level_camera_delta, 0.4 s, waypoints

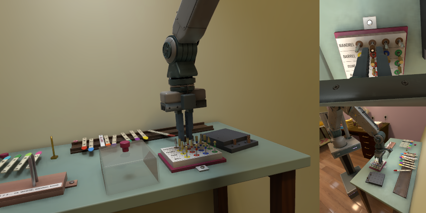R 55 177 593, 0 100 0, 96 0 28, 11. Camera 232, -1 16 99, 100 8 0

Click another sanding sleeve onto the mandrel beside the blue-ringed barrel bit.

R501498500500500500511
